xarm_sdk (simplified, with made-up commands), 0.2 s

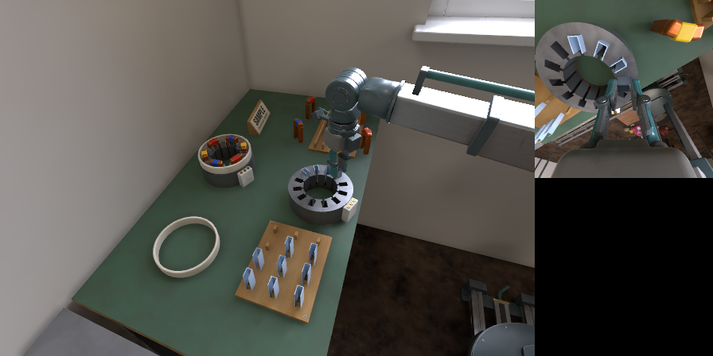R 746 -133 85, -1 0 -100, -57 -82 0, 20. Base. Camera 664 434 620, 33 -63 -70, -92 -38 -9
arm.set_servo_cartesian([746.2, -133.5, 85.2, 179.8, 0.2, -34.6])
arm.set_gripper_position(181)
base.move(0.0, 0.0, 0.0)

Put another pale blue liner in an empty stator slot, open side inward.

arm.set_servo_cartesian([746.2, -133.5, 71.2, 179.8, 0.2, -34.6])
arm.set_gripper_position(129)
base.move(0.0, 0.1, 0.0)
